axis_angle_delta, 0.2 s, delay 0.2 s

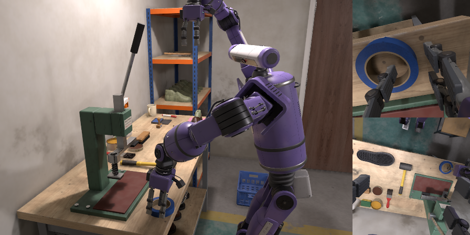R 335 47 654, 0 0 -100, 0 100 0, 128. L 402 413 44, 16 -1 -99, -1 100 -1, 55. Camera 68 1318 718, 26 -92 -30, -96 -26 -2

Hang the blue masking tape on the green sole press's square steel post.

right position: 0.0 0.0 0.0
left position: 0.1 0.0 -1.0; rotation: 0.61 -0.79 0.06 0.2
